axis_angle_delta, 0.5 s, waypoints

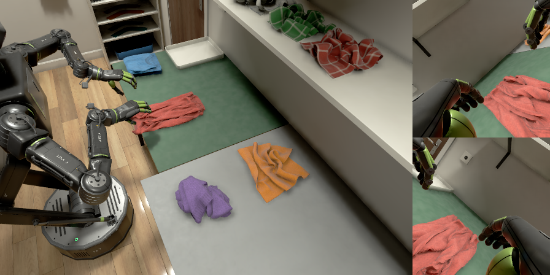R 445 -100 938, 47 16 -87, 82 29 50, 66, tips 15 6 124, 21 87 125, 4 87 125, -13 88 122, -28 90 109. L 444 101 934, 46 -17 -87, -82 30 -49, 66, tips 15 -7 125, 21 -87 125, 4 -87 125, -12 -88 122, -28 -89 109. Base. Camera 336 -1016 1803, 28 59 -76, 90 -43 0

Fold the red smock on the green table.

right position: 0.3 0.0 -0.1; rotation: 0.18 0.98 -0.03 0.1; gripper: 6.6; thumb: 0.0 0.0 0.0; middle: 0.0 0.0 0.0; ring: 0.0 0.0 0.0; little: 0.0 0.0 0.0
left position: 0.3 -0.1 -0.1; rotation: 0.04 -1.00 0.00 0.1; gripper: 6.6; thumb: 0.0 0.0 0.0; index: 0.0 0.0 0.0; middle: 0.0 0.0 0.0; ring: 0.0 0.0 0.0; little: 0.0 0.0 0.0
base: -6.3 0.1 0.0
